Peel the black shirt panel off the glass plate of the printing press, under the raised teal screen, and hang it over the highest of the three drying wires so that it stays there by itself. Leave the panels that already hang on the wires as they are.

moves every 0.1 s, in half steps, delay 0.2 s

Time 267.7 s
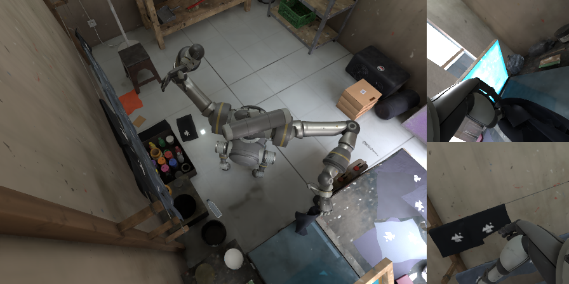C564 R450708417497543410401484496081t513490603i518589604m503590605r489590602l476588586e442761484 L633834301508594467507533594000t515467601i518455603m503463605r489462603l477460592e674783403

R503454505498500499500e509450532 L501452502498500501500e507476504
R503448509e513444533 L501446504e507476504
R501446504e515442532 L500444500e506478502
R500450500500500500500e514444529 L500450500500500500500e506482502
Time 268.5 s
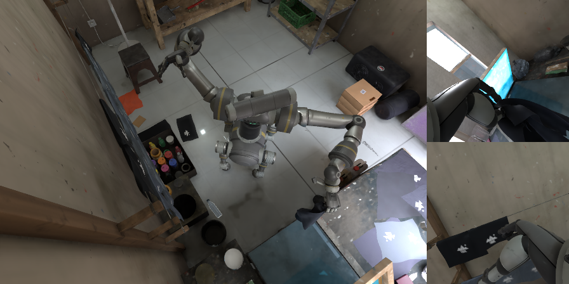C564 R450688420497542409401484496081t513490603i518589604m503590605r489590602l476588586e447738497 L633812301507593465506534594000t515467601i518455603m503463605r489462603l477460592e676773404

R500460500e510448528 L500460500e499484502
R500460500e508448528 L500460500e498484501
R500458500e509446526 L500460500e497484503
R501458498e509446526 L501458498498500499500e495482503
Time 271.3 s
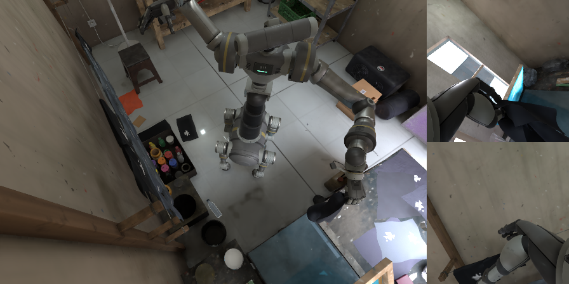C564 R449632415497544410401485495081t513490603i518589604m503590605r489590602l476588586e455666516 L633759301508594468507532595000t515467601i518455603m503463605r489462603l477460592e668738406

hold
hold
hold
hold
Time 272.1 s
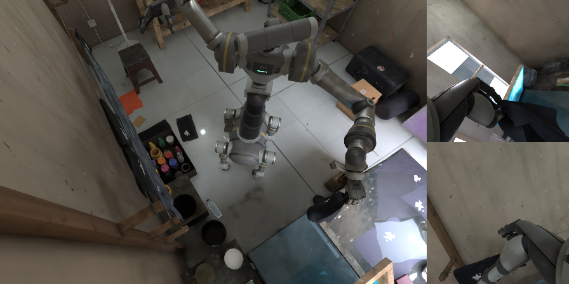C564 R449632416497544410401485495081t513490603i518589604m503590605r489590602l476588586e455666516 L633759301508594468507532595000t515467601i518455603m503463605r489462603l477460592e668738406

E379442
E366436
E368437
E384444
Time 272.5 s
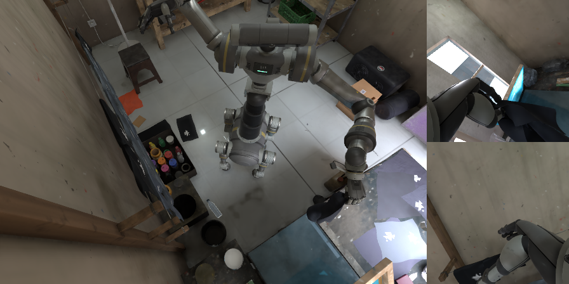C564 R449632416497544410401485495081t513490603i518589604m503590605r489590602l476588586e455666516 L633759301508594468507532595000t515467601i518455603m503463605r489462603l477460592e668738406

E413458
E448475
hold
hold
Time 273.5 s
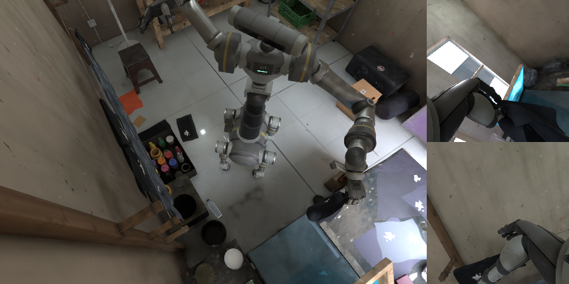C564 R449632416497544410401485495081t513490603i518589604m503590605r489590602l476588586e455666516 L633759301508594468507532595000t515467601i518455603m503463605r489462603l477460592e668738406

R528530471503480500500 L443456531503502508500
R534536466504474499500 L433448537505504506500
R538538461504470499500 L428442541505504509500
R541540458504470499500 L426442542506504511500
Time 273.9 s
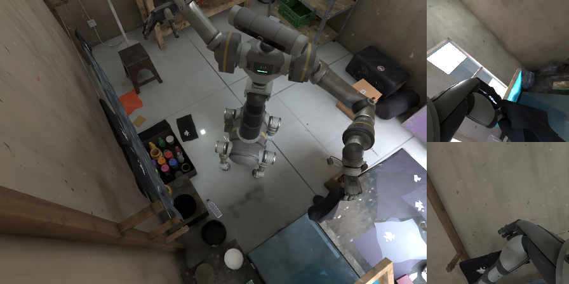C564 R454637411508546411403485483081t513490603i518589604m503590605r489590602l476588586e452669514 L624751306504595469507530595000t515467601i518455603m503463605r489462603l477460592e667737404

R541540458506470501500 L425442540506504511500
R541540458506470501500 L425442540505504509500
R540542457504470499500 L425442540506504508500
R540542457506470498500 L426442542506504508500
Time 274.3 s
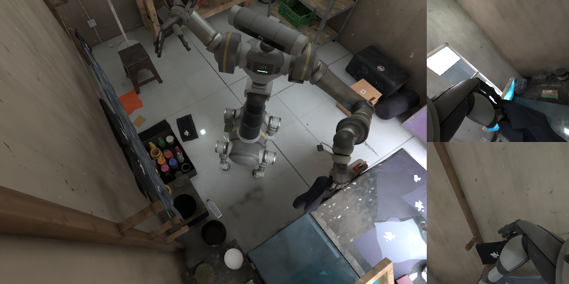C564 R464646402528549417409486461081t513490603i518589604m503590605r489590602l476588586e447671508 L607738315496596473508527596000t515467601i518455603m503463605r489462603l477460592e662736399

R541540458506470498500 L425442540505504509500
R542540457504468499500 L425442540505506509500e459478461
R542542457506468501500 L426442542505506509500
R540540457506470501500 L426442542506504511500
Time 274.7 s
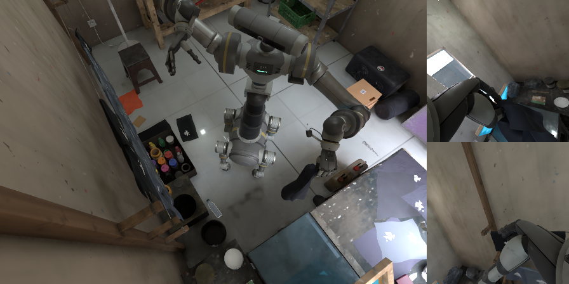C564 R474655393546552428420489441081t513490603i518589604m503590605r489590602l476588586e443672501 L590726325489597477509524597000t515467601i518455603m503463605r489462603l477460592e654733390

R540540457504470499500 L425442540506504511500
R542540457504470499500 L425442540506504508500
R542542457504470499500 L425442540506504508500e445452469
R541542455504470499500 L425442540505504509500e460432478
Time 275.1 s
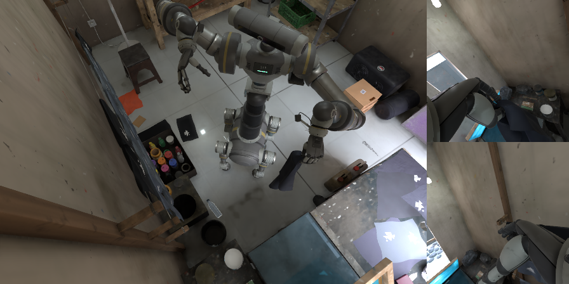C564 R483664383561555443436491424081t513490603i518589604m503590605r489590602l476588586e441672493 L574713334481596481511521597000t515467601i518455603m503463605r489462603l477460592e641727381

R542540457504470499500 L426442542505504509500t500493497i499504498e465426484
R542540457504470499500 L426442542506506511500t500489495i499506497m501506496e460428488
R541540455504470499500 L425440540506506511500t501486494i499508497m501507496e458426492
R541542455506470501500 L427442539505504509500t502483491i500509496m501508495e452430494
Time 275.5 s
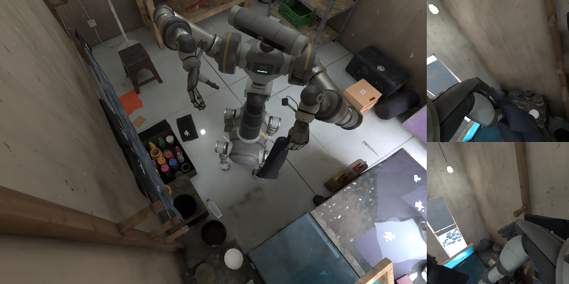C564 R493673374572556460455495411081t513490603i518589604m503590605r489590602l476588586e440672480 L557700344474596486513518598000t515466601i517455603m503463605r489462603l477460592e632712377

R539538459506472501500 L429444540505504509500t501490495i500506497m501506496e446440496
R537534463504474499500 L433450537505504509500t500495498i500502499m500504497e454440503
R529528470503480498500 L445458530503502508500t499496499e462452504
R521520478502486499500 L460468523502502506500m501503498e468468502
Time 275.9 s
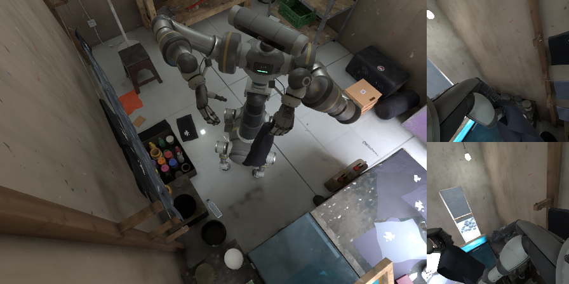C564 R502682365579558479475499403081t513490603i518589604m503590605r489590602l476588586e439674465 L541688353467594490515515598000t515466601i517455603m503464604r489462603l477460592e621697377

R511512489500492500500 L480484513e480488500
L495494504e493496501
hold
R501498502
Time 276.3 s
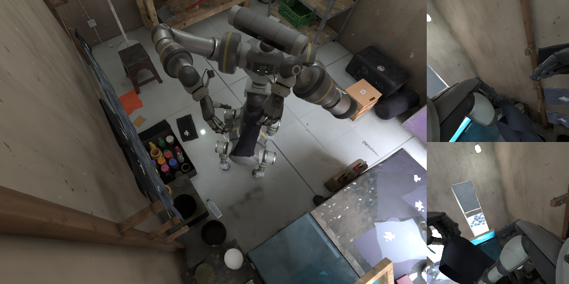C564 R506686362581557487485500401081t513490603i518589604m503590605r489590602l476588586e439676460 L534682357464593492515514598000t515466601i517454603m503464604r489462603l477460592e617693377

hold
hold
hold
hold
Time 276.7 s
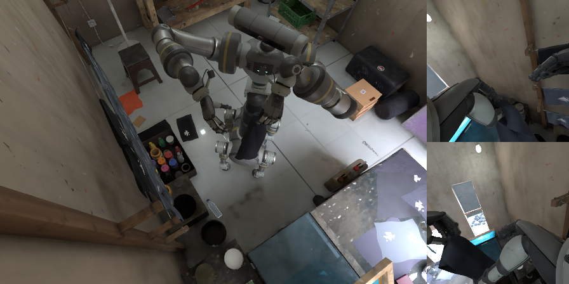C564 R506686362581557487484500401081t513490603i518589604m503590605r489590602l476588586e439676460 L534682357464593492515514598000t515466601i517454603m503464604r489462603l477460592e617693377

hold
hold
hold
hold
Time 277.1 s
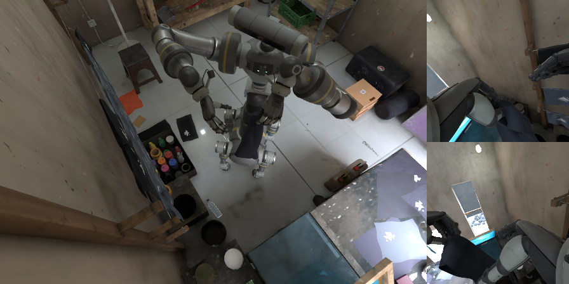C564 R506686362581557487484500401081t513490603i518589604m503590605r489590602l476588586e440676460 L534682357464593492515514598000t515466601i517454603m503464604r489462603l477460592e617693377

hold
hold
hold
hold
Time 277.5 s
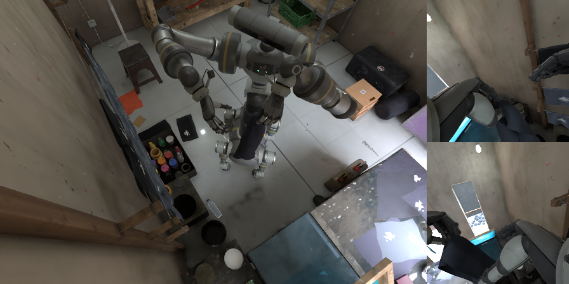C564 R506686362581557487484500401081t513490603i518589604m503590605r489590602l476588586e440676460 L534682357464593492515514598000t515466601i517454603m503464604r489462603l477460592e617693377

hold
hold
hold
hold
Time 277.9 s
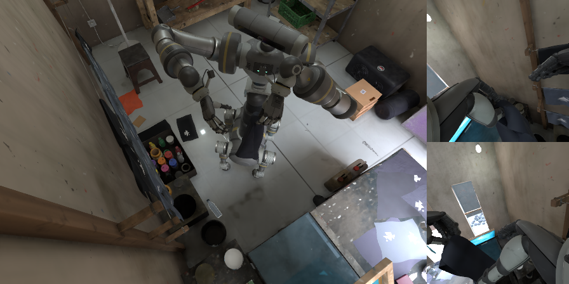C564 R506686362581557487484500401081t513490603i518589604m503590605r489590602l476588586e440676460 L534682357464593492515514598000t515466601i517454603m503464604r489462603l477460592e617693377

hold
hold
hold
hold
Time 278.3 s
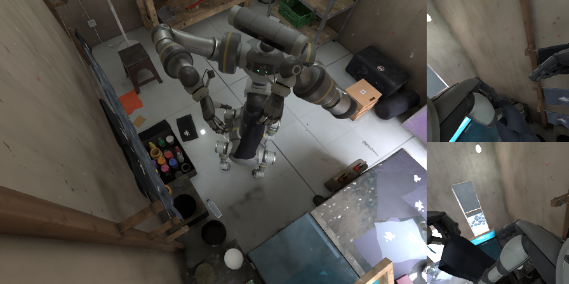C564 R506686362581557487484500401081t513490603i518589604m503590605r489590602l476588586e440676460 L534682357464593492515514598000t515466601i517454603m503464604r489462603l477460592e617693377

R504502499
R523508497t500503501i500497501m500496500r500496500l500497501
R545514493t500505501i500495501m500495500r500495500l500497502
R558516490m500495500r500495500
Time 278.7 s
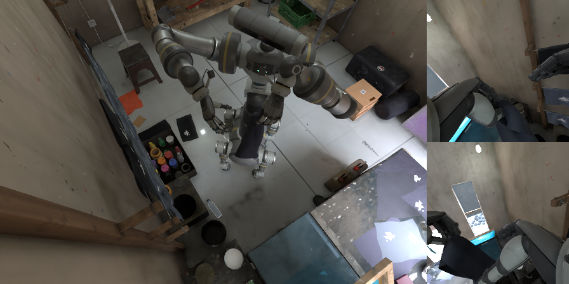C564 R507686361581557487484500401081t513490603i518589604m503589605r489590602l476588586e440675459 L534682357464593492515514598000t515466601i517454603m503464604r489462603l477460592e617693377

R561518491t500505500i500495500m500495500r500495500
R559518492t500505500i500495500m500495500r500495500l500498501
R557518491t500505500i500495500m500495500r500495500l500496502
R549516492t500506500i500495500m500495500r500495500
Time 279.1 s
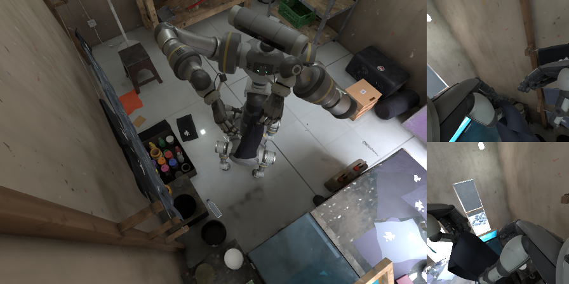C564 R519690359581557487484500401073t513496604i518582605m503583605r490583602l476585587e447668455 L534682357464593492515514598000t515466601i517454603m503464604r489462603l477460592e617693377

R538512493t500506500i500495500m500495500r500495500
R520506497t500506500i500495500m500495500r500495500l501497501
R507502499501500502500t500506500i500495500m500495500r500495500l501497501
Rt500505500i500495500m500495500r500495500
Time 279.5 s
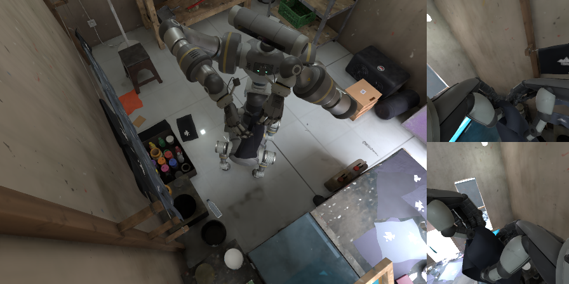C564 R529693358581557487484500401060t513503604i518575605m503576605r490576602l476581589e452664451 L534682357464593492515514598000t515466601i517454603m503464604r489462603l477460592e617693377

Rt500505500i500495500m500495500r500495500l500496502
Rt500505500i500495500m500495500r500495500l500493502
Rt500504500i500495500m500495500r500495500l500492501
Rt500504500i500495500m500495500r500495500
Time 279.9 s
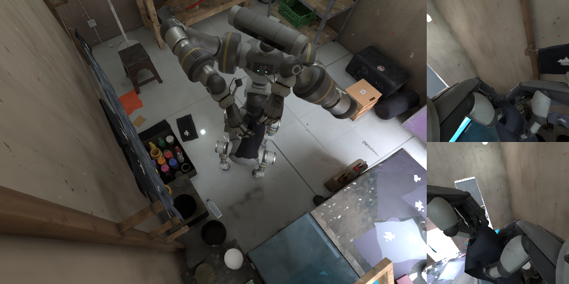C564 R529693358581558487484500401048t513509604i518569605m503570605r490570602l477577591e453663451 L534682357464593492515514598000t515466601i517454603m503464604r489462603l477460592e617693377

Rt500504500i500495500m500495500r500495500l500496500
Ri500495500m500495500r500495500l500496500
Rt500504500i500495500m500495500r500495500l500495500
Rt500504500i500495500m500495500r500495500l500496500
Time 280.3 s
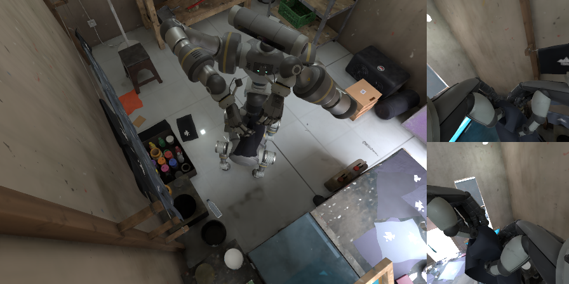C564 R529693358581558487484500401037t513514604i517563605m504564605r490564602l477569592e453663451 L534682357464593492515514598000t515466601i517454603m503464604r489462603l477460592e617693377

Rt500504500i500495500m500495500r500495500l500496500
Rt500504500i500495500m500495500r500495500l500496500
Rt500504500i500495500m500495500r500495500l500496500
Rt500504500i500494500m500495500r500495500l500495500
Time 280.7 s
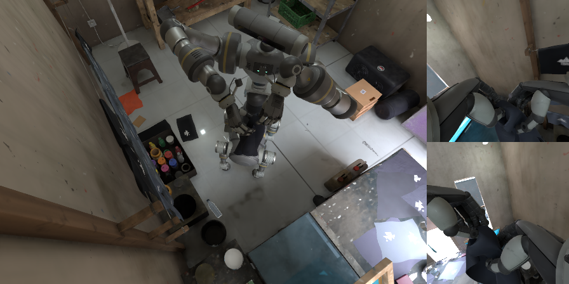C564 R529693358581558487484500401026t513518604i517557605m504558605r490558602l477563592e453663451 L534682357464593492515514598000t515466601i517454603m503464604r489462603l477460592e617693377

Rt500504500i500494500m500495500r500495500l500495500
Rt500505500i500494500m500495500r500495500l500495500
Rt500505500i500494500m500495500r500495500l500495500
Rt500505500i500494500m500495500r500495500l500495500
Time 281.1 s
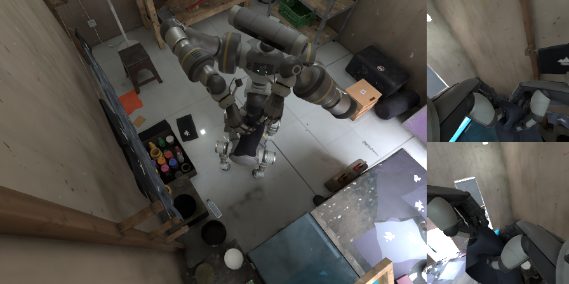C564 R529693358581558487484500401016t513523605i517550606m504552605r490552602l477557592e453663451 L534682357464593492515514598000t515466601i517454603m503464604r489462603l477460592e617693377

Rt500505500i500493499m500494500r500495500l500495500
Rt500505500i500493499m500494500r500494500l500495500
Rt500506499i500494498m500494499r500494500l500494500
Rt500507499m500494499r500494500l500494500
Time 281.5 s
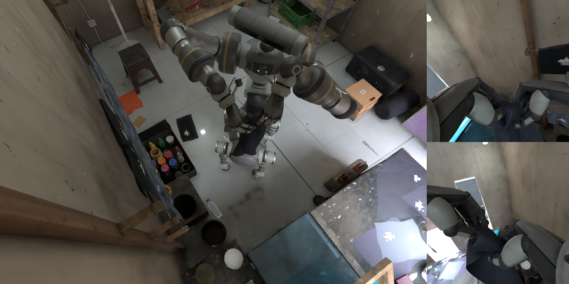C564 R529693358581558487484500401004t513528605i518544606m504546606r490546603l477551592e453663451 L534682357464593492515514598000t515466601i517454603m503464604r489462603l477460592e617693377

Rt500510497i499494498m500497499r500495499l500494500
Rt503527489i498486493m500494496l500494500
Rt505540478i497478488m501490494
Rt506543474i497475486m501489493
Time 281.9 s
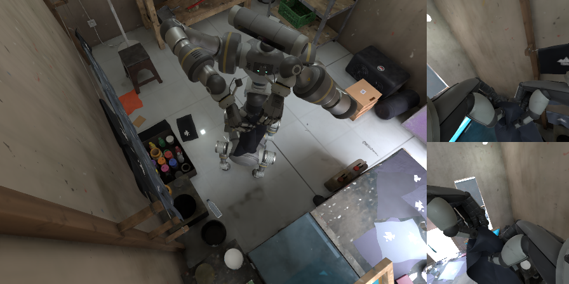C564 R529693358581558487484500401002t513527605i518542605m503541606r489540603l476544592e453663451 L534682357464593492515514598000t515466601i517454603m503464604r489462603l477460592e617693377

hold
hold
Ri496474485r502493497
Rm500488493
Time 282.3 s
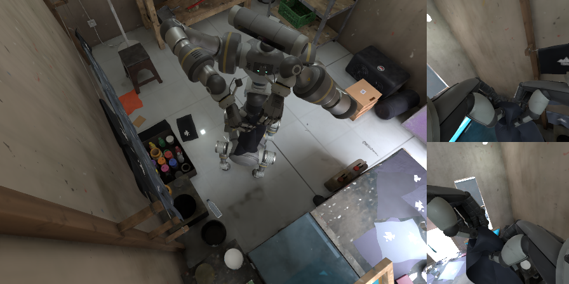C564 R529693358581558487484500401001t513529605i518543606m504542605r489540603l476540592e453663451 L534682357464593492515514598000t515466601i517454603m503464604r489462603l477460592e617693377

hold
hold
hold
hold
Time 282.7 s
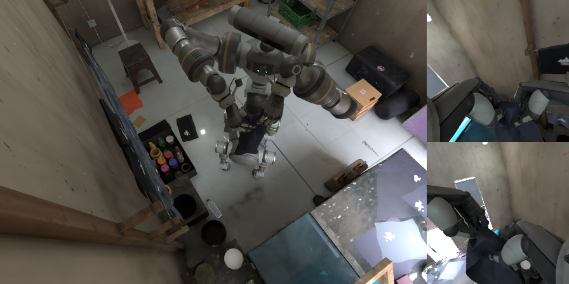C564 R529693358581558487484500401001t513529605i518543606m504542605r489539603l476540592e453663451 L534682357464593492515514598000t515466601i517454603m503464604r489462603l477460592e617693377

hold
hold
hold
hold
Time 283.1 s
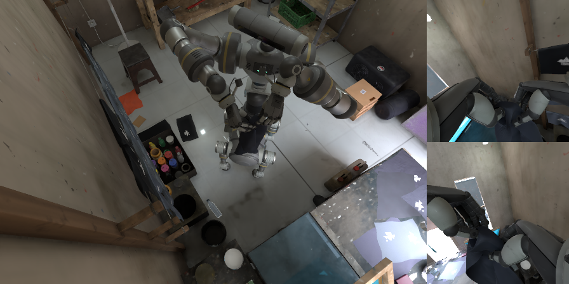C564 R529693358581558487484500401001t513529605i518543606m504542605r489539603l476540592e453663451 L534682357464593492515514598000t515466601i517454603m503464604r489462603l477460592e617693377

hold
hold
hold
hold
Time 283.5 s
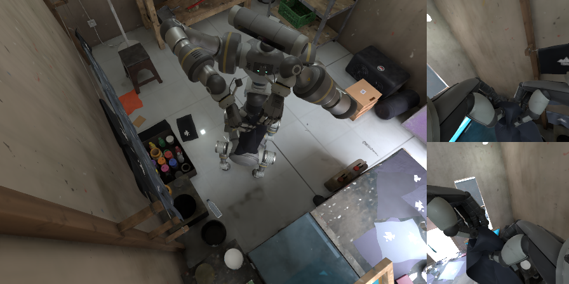C564 R529693358581558487484500401001t513529605i518543606m504542605r489539603l476540592e453663451 L534682357464593492515514598000t515466601i517454603m503464604r489462603l477460592e617693377

hold
hold
hold
hold
Lt500497499i500502499m501502499r500499500l500499500
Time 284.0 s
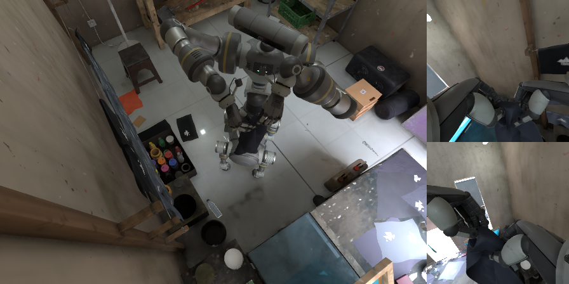C564 R529693358581558487484500401001t513529605i518543606m504542605r489539603l476540592e453663451 L534682357464593492515514598000t515466601i517454603m503464604r489462603l477460592e617693377

Lt499506501i500494501m500492501r499490501l497492502
Lt498519503i500483502m500476502r499476502l497479502
Lt498525503i500477502m500471501r499469501l500473500
Lt499520502m501479500r500478499l502479499
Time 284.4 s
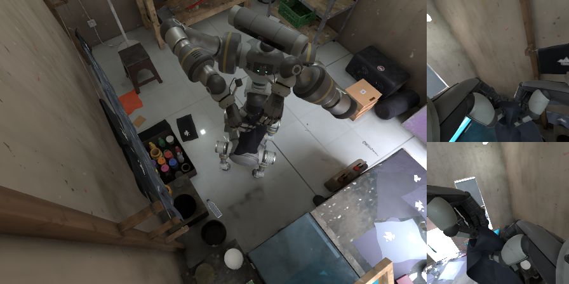C564 R529693358581558487484500401001t513529605i518543606m504542605r489540603l476540592e453663451 L534682357464593492515514598001t515468602i517451604m503459605r489456603l475455593e617693377

Lm501486499r502490498l502488498
Lr501496498l502493499
Lm500496500r501498499l501496499
hold
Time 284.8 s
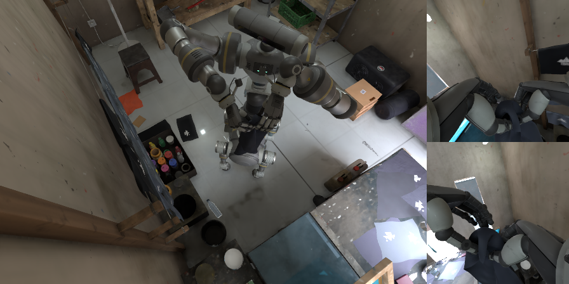C564 R529693358581558487484500401001t513529605i518543606m504542605r489540603l476540592e453663451 L534682357464593492515514598047t513491604i517430606m504432605r489431603l476430592e617693377

hold
hold
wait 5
R495500504 L504498499
R479496516500504503500 L523494497
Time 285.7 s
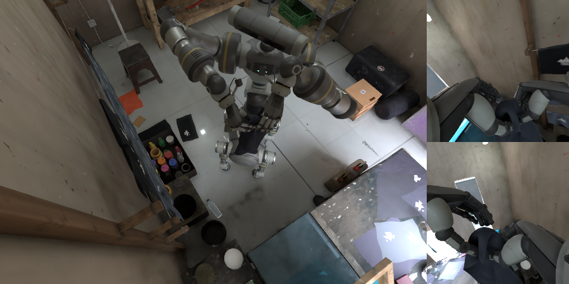C564 R529693358581558487484500401001t513529605i518543606m504542605r489540603l476540592e453663451 L534682357464593492515514598050t513492604i517430606m504429606r490429602l477427592e617693377

R464492528501508507500 L540490497
R452488540501512512500 L552486498
R442486550501512514500 L556484497
R432484556502514516500 L556486494
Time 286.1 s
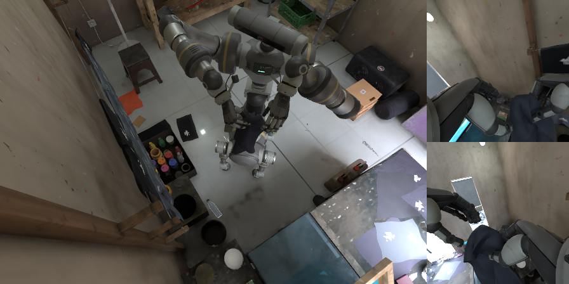C564 R522692363577562483479500402001t513529605i518543606m504542605r489540603l476540592e451662460 L541680356464593492515514598050t513492604i517430606m504429606r490429602l477427592e623694378

R423486560502516516500 L554486494
R421484561502518519500 L554486494
R421484564502516519500 L554486494e547492522
R422484563502516519500t506542474 L549488495e548486526
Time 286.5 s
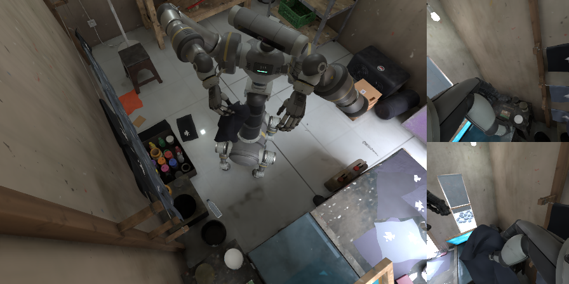C564 R506689376566571475468497405001t513529605i518543606m504542605r489540603l476540592e447663478 L553677355464593492515514598050t513492604i517430606m504429606r490429602l477427592e631695380

R422484563502518519500 L538490496e535492519
R419484563502518519500 L517496499
R419484563502516519500 L504500499
R419484563503516520500
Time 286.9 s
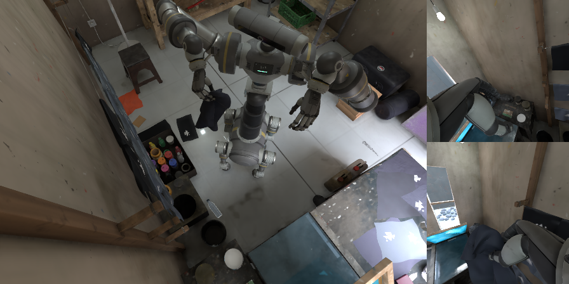C564 R488685390553579468456493410001t513529605i519543606m504542605r489540603l476540592e442671495 L562675354464593492515514598050t513492604i517430606m504429606r490429602l477427592e639693384

R421484561503518520500e491542550
R421482561502518519500e492544545
R422482563502518519500
R419484563502518519500
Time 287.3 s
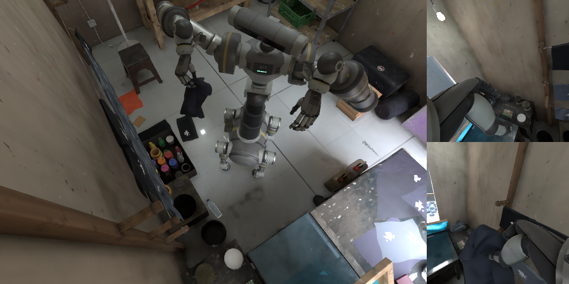C564 R470682403537586464447488416000t513529605i519543606m504542605r489540603l476540592e439682506 L562675354464593492515514598050t513492604i517430606m504429606r490429602l477427592e639693384

R419484563502518519500
R421484561502516519500
R421482561503516520500
R419482563503518520500
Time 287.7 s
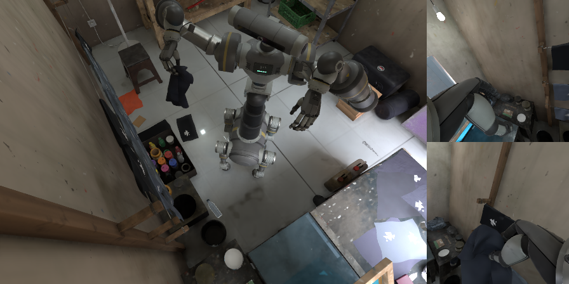C564 R453679417520590461439481423000t513529605i519543606m504542605r489540603l476540592e436694511 L561675354464593492515514598050t513492604i517430606m504429606r490429602l477427592e639693384

R418484561502518519500e502530526
R416486558502518519500e508522529
R416486555502520519500
R420488547503518518500
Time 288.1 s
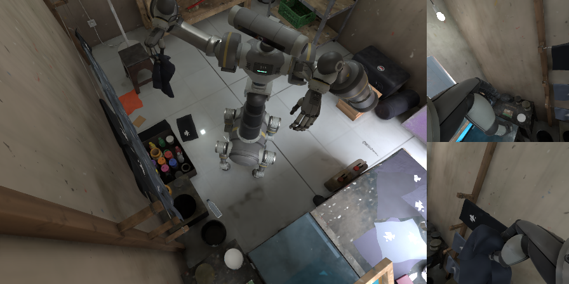C564 R434676430503592461433473431000t513529605i519543606m504542605r489540603l476540592e436701516 L561675354464593492515514598050t513492604i517430606m504429606r490429602l477427592e639693384

R423488537503516518500 L500500500
R422490530502516516500
R420492524504516515500
R418494515504516515500
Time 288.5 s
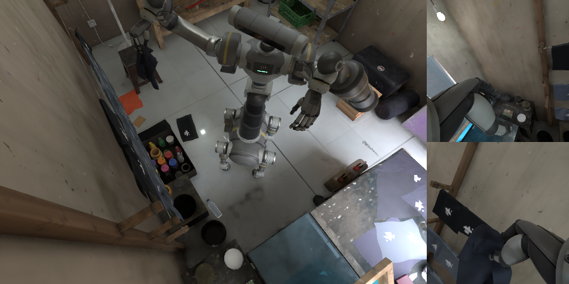C564 R417673439486592463428465440000t513529605i519543606m504542605r489540603l476540592e438702520 L561675354464593492515514598050t513492604i517430606m504429606r490429602l477427592e639693384

R418496505504516512500
R417498494504516512500
R416498487504516512500
R418500483504514512500
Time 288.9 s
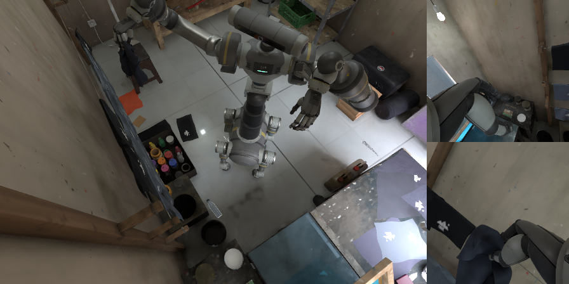C564 R398672441474591469425460447000t513529605i519543606m504542605r489540603l476540592e438701519 L561675354464593492515514598050t513492604i517430606m504429606r490429602l477427592e639693384

R424500480505514509500
R432500482503512508500
R443500486503510508500
R459500489502508506500
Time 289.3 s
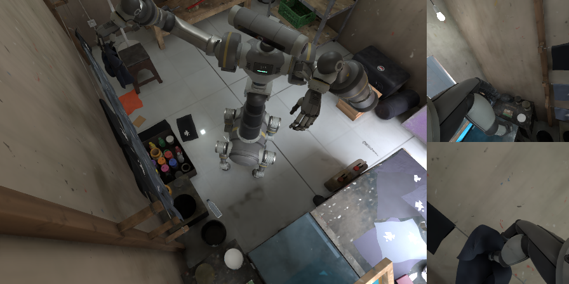C564 R381672438465590475423457453000t513529605i519543606m504542605r489540603l476540592e435698512 L561675354464593492515514598050t513492604i517430606m504429606r490429602l477427592e639693384

R471498492501506504500
R485498497
hold
hold
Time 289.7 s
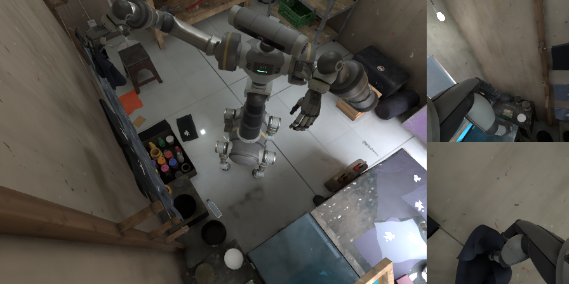C564 R374672436461589478422455456000t513529605i519543606m504542605r489540603l476540592e434696509 L561675354464593492515514598050t513492604i517430606m504429606r490429602l477427592e639693384

hold
hold
hold
hold
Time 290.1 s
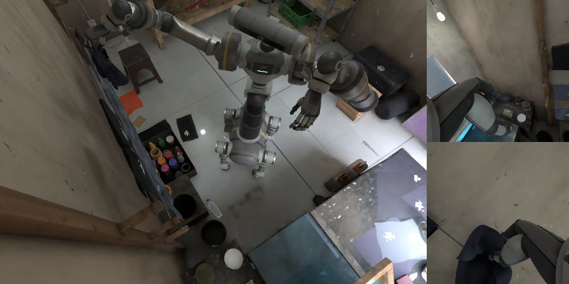C564 R374672436461589478422455456000t513529605i519543606m504542605r489540603l476540592e434697509 L561675354464593492515514598050t513492604i517430606m504429606r490429602l477427592e639693384

hold
hold
hold
hold
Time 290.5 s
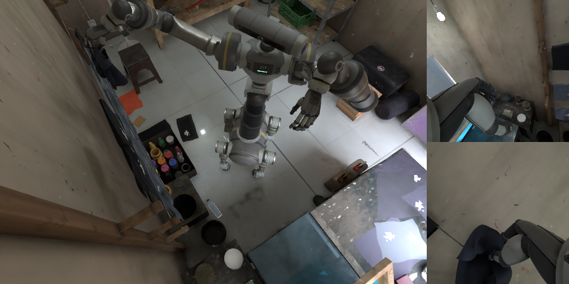C564 R374672436461589478422455456000t513529605i519543606m504542605r489540603l476540592e434697509 L561675354464593492515514598050t513492604i517430606m504429606r490429602l477427592e639693384

hold
hold
R482506493500500503500
R462514484498500504500
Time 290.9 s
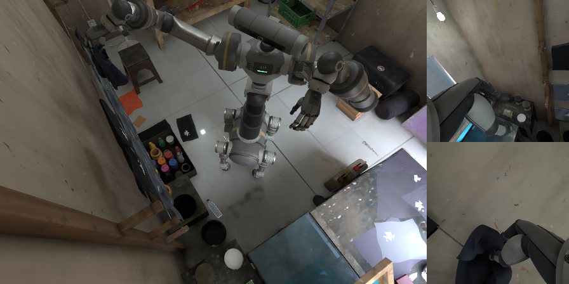C564 R374672436461589478422455456000t513529605i519543606m504542605r489540603l476540592e434697509 L561675354464593492515514598050t513492604i517430606m504429606r490429602l477427592e639693384

R448520479498500504500
R443520479498500504500
R444518480498500504500
R445516482
